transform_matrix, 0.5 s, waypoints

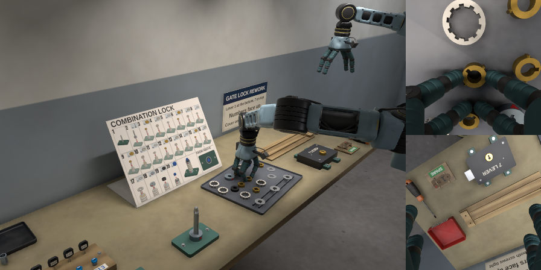R 471 -199 379, 0 0 -100, 44 90 0, 112, tips 19 -66 131, 19 66 131, -19 66 131, -19 -66 131. L 549 250 18, 0 0 -100, -1 100 0, 20, tips 19 19 130, 19 -17 130, -19 -9 128, -19 8 128. Base. Camera -143 1153 660, 66 -64 -39, -69 -72 2
right matrix: -0.896 0.445 -0.002 0.471 0.445 0.896 -0.002 -0.199 0.001 -0.003 -1.000 0.379; gripper: 0.112; thumb: 0.019 -0.066 0.131; index: 0.019 0.066 0.131; middle: -0.019 0.066 0.131; ring: -0.019 -0.066 0.131
left matrix: -1.000 -0.007 0.000 0.549 -0.007 1.000 0.000 0.250 0.000 0.000 -1.000 0.018; gripper: 0.020; thumb: 0.019 0.019 0.130; index: 0.019 -0.017 0.130; middle: -0.019 -0.009 0.128; ring: -0.019 0.008 0.128
base: 0.000 0.000 0.000

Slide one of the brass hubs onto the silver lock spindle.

right matrix: -0.896 0.445 -0.002 0.472 0.445 0.896 -0.002 -0.199 0.001 -0.003 -1.000 0.379
left matrix: -1.000 0.002 -0.001 0.548 0.002 1.000 -0.001 0.254 0.001 -0.001 -1.000 0.040; gripper: 0.005; thumb: 0.019 0.009 0.128; index: 0.019 -0.004 0.126; middle: -0.019 -0.004 0.126; ring: -0.019 0.003 0.126
